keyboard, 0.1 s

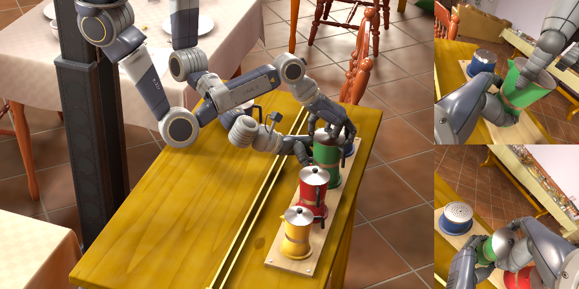R 288 1017 1436, 0 100 0, 99 0 -13, 72, tips 15 6 124, 24 93 126, 6 93 125, -10 43 56, -22 42 51. L 288 1112 1439, 66 48 -58, -66 0 -75, 65, tips 14 -5 125, 24 -84 125, 6 -85 125, -10 -43 56, -22 -42 51. Base. Camera 1159, 0 59 81, 100 0 0

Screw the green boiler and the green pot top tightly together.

R> d1 e12 x15 L> x15
